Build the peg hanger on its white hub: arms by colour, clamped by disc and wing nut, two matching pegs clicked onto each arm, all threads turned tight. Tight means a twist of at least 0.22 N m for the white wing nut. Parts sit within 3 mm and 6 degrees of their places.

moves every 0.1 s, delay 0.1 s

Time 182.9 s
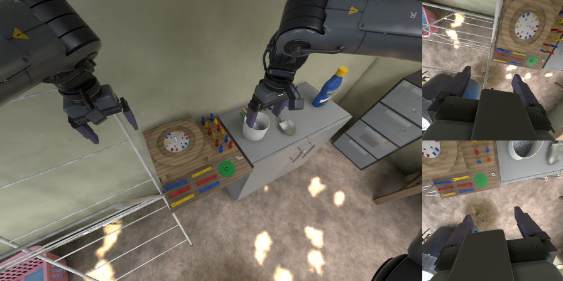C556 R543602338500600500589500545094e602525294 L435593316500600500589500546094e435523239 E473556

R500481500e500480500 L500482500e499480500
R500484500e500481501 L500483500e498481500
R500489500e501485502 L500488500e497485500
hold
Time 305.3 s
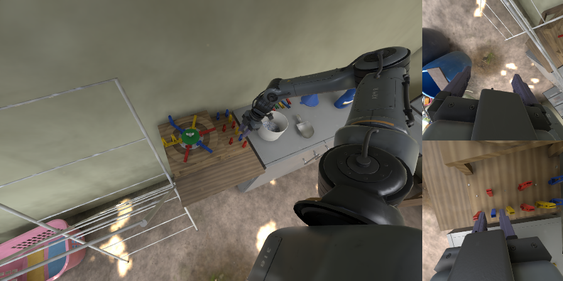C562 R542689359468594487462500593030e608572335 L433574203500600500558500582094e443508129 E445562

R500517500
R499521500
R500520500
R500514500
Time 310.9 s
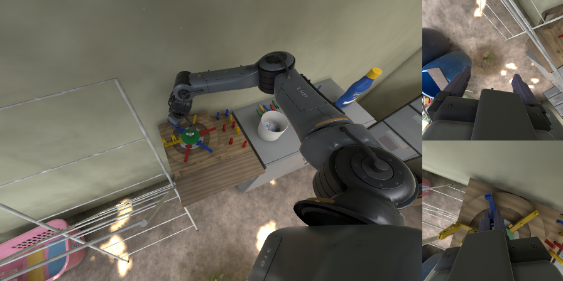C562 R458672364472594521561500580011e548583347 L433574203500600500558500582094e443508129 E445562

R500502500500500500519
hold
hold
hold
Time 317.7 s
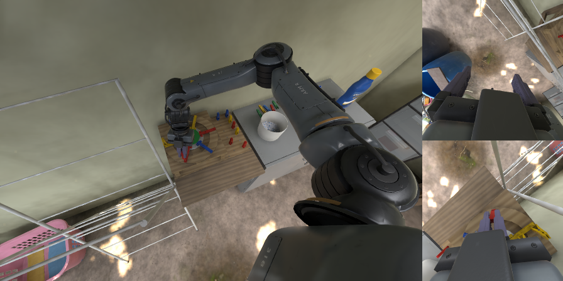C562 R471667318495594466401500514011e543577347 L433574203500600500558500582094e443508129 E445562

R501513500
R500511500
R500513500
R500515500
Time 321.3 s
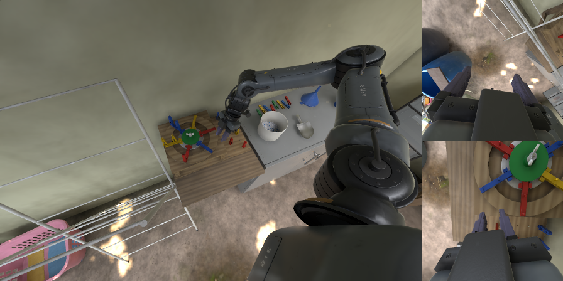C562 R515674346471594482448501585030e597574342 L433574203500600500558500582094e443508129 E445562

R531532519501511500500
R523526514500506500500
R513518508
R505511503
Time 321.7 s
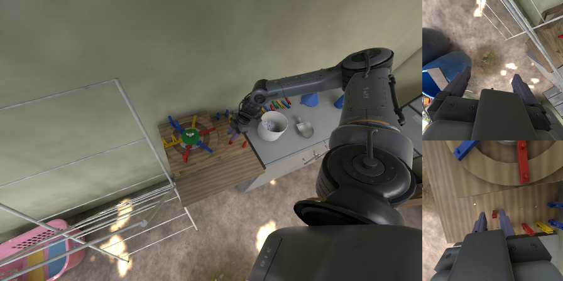C562 R527688353469594486461501592030e603575339 L433574203500600500558500582094e443508129 E445562

R501506501501500500500
hold
hold
hold
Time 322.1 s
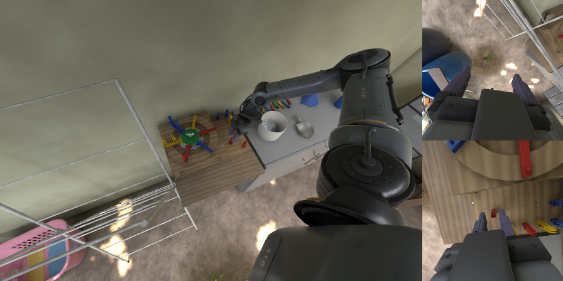C562 R528690354469594487461500592030e602576339 L433574203500600500558500582094e443508129 E445562

R500508500500501500500
R500517500500502500500
R500521500
R500519500
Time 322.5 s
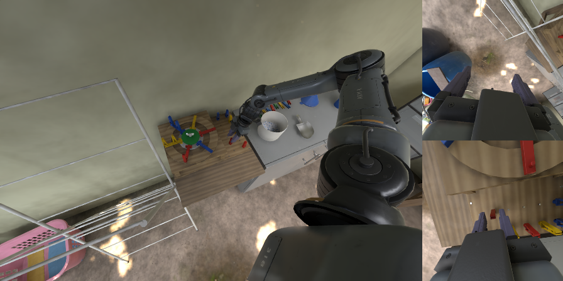C562 R528695354469594487463500593030e600577340 L433574203500600500558500582094e443508129 E445562

R501514500
R500508500500500500470
hold
hold
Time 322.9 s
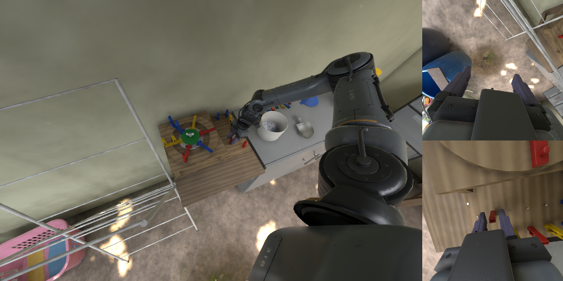C562 R528700354468594487463500593030e597579341 L433574203500600500558500582094e443508129 E445562

hold
hold
hold
hold
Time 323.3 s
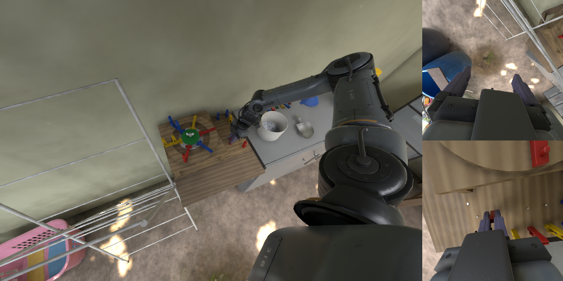C562 R528700354468594487463500593012e597580341 L433574203500600500558500582094e443508129 E445562

hold
R500499500
R500494500
R500486500
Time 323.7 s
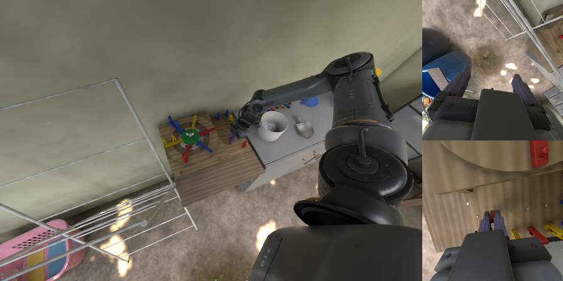C562 R528699354469594487463500593011e597579341 L433574203500600500558500582094e443508129 E445562

R500475500500498500500
R499464499500494500500
R493451497500487500500
R485443493499481500500
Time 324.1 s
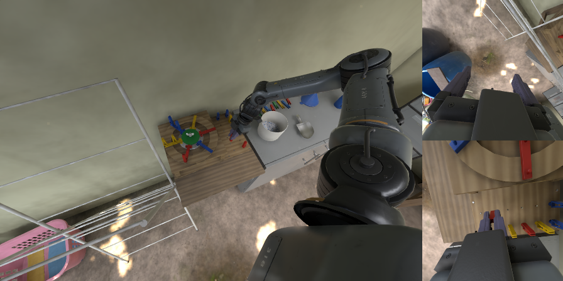C562 R528686353469594486457500590011e602575339 L433574203500600500558500582094e443508129 E445562

R471447487499476500500
R458458482499472500500
R447471479500470499500e450502523
R441482478500470499500
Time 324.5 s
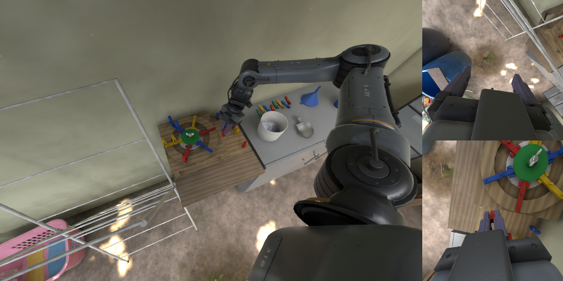C562 R513666347476594475427500568011e598574341 L433574203500600500558500582094e443508129 E445562

R439490478500471500500
R440498475499472500500
R442503477500476500500
R446506480501481500500
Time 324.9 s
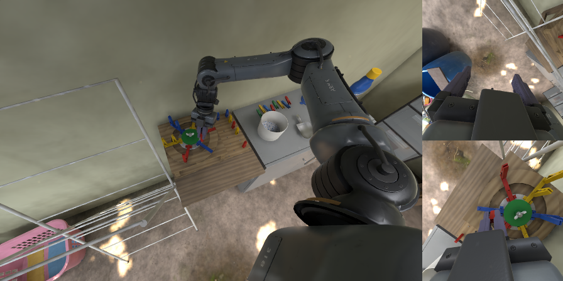C562 R487662337490594467405500530011e568575349 L433574203500600500558500582094e443508129 E445562

R456509483500487500500e446503494
R467510487500492501500e461503494
R481509493e479503496
R492508497
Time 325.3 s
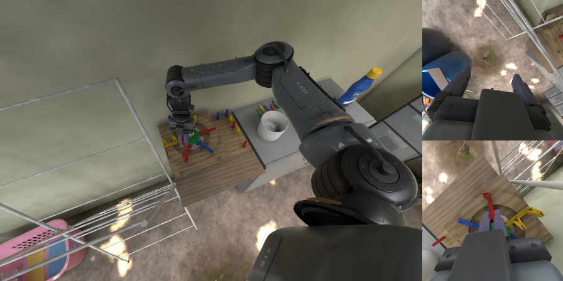C562 R470666331496594466401500513011e544576347 L433574203500600500558500582094e443508129 E445562

R497505499
R499502500
hold
hold
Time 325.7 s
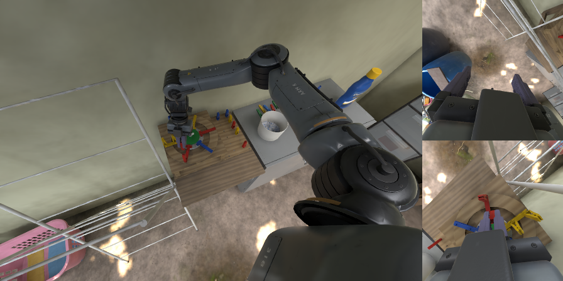C562 R468667330495594466401500513011e541577347 L433574203500600500558500582094e443508129 E445562

R506502500
R511504499500499500500
R511505499
R507505500
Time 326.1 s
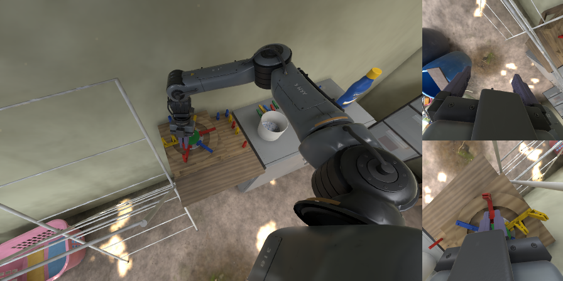C562 R471669330495594466401500513011e543578347 L433574203500600500558500582094e443508129 E445562

R503506500
R501509499
R500513499
R500515500
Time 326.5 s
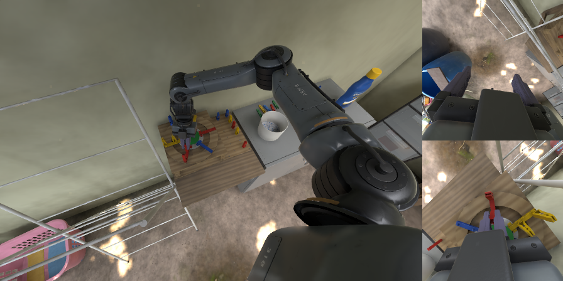C562 R472671330495594466401500512011e544579347 L433574204500600500558500582094e443508129 E445562

R501515500
R501511500
hold
hold
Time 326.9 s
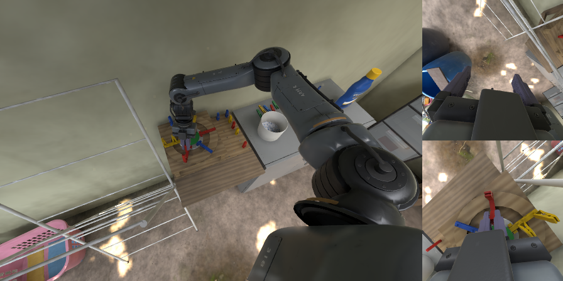C562 R472673330496594465401500512011e543580347 L433574204500600500558500582094e443508129 E445562

R501504500
R501498500
R501497500
R500497500
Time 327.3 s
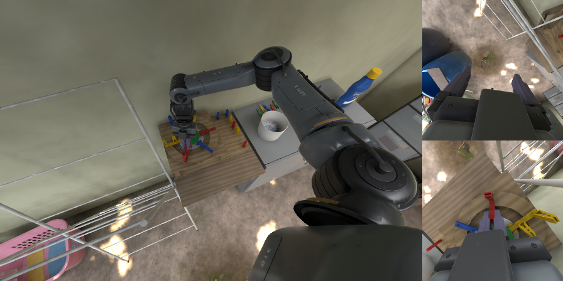C562 R473672330495594466401500512011e544579347 L433574203500600500558500582094e443508129 E445562

hold
hold
hold
R500500500
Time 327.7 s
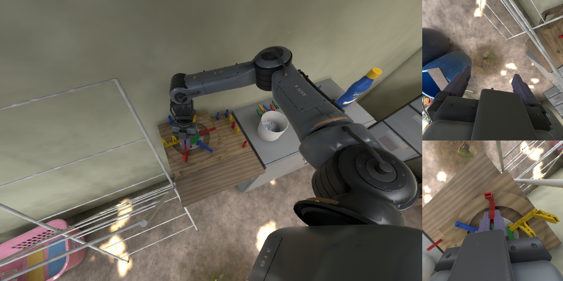C562 R473672330495594466401500512011e544579347 L433574203500600500558500582094e443508129 E445562

R500502500500500499519
hold
hold
hold
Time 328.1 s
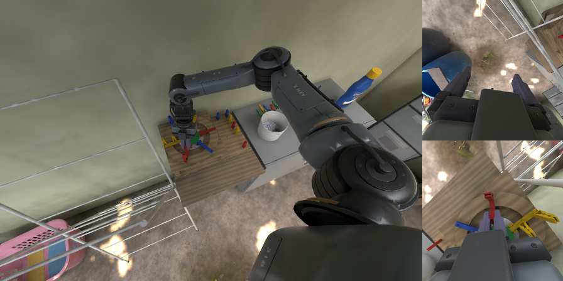C562 R472672330496594466401500512011e544580347 L433574203500600500558500582094e443508129 E445562

hold
hold
R500498500
R500490501500501501500
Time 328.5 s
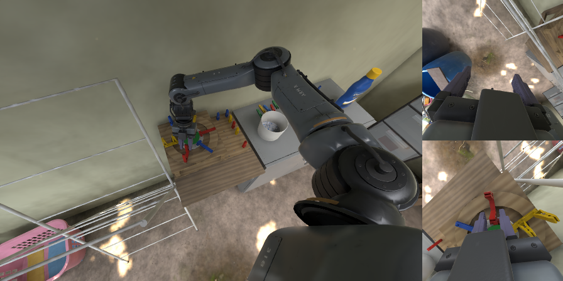C562 R473672330496594466401500512030e544579347 L433574203500600500558500582094e443508129 E445562

R501479502500504501512
R504469509500510501500
R510466518500517502500
R520479533501525504500
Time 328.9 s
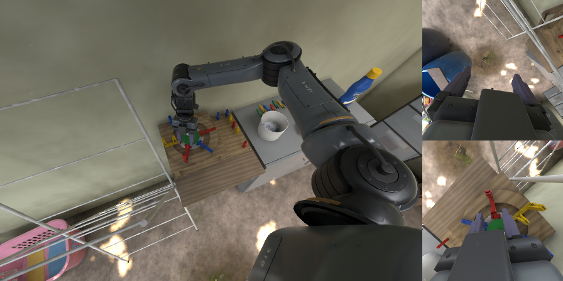C562 R474662333491594467403499523042e549576348 L433574203500600500558500582094e443508129 E445562

R528496546502532505500e557497502
R531511550502535504500e554500497
R529518551503535504500
R529523550504534504500
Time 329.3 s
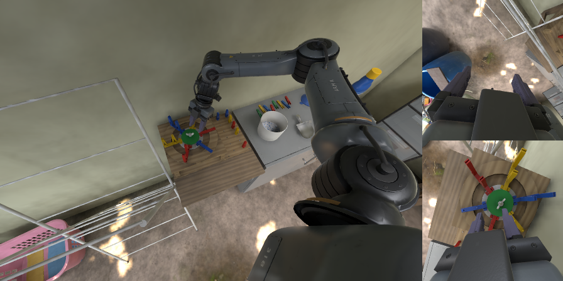C562 R485661352472594480425492566042e571575349 L433574203500600500558500582094e443508129 E445562

R531526550504532503500
R532529550504524502500
R531531549503515502500
R530532546502508501500
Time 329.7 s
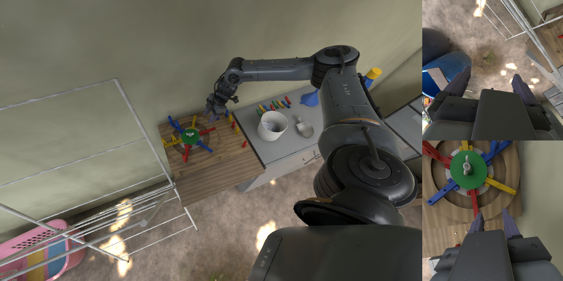C562 R499673374463593498459485590042e585577346 L433574203500600500558500582094e443508129 E445562

R528531541
R522527532
R516522523
R510516514
